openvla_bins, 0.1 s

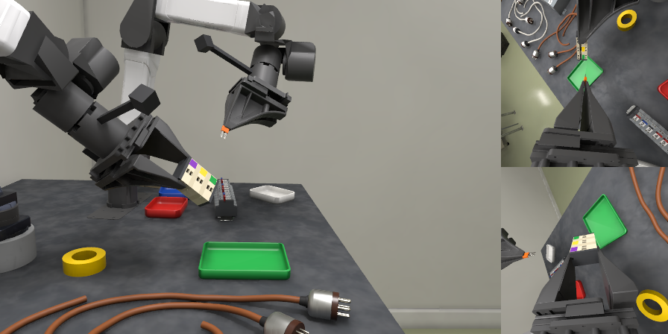R -95 7 541, 67 60 44, -25 74 -62, 39. L -37 -73 642, -18 85 -50, -52 35 78, 3. Camera 264, 3 -98 -20

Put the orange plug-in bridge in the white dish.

135 130 142 141 119 127 117 134 131 145 140 125 126 0
